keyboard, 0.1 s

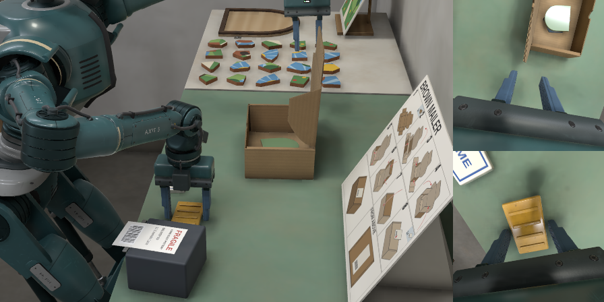R -87 799 1236, 1 100 0, 99 -1 -13, 67. L 193 620 1700, 2 94 -35, -100 5 7, 40. Base. Camera 814, 0 47 88, 100 1 0

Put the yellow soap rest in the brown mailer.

R> f1 x21
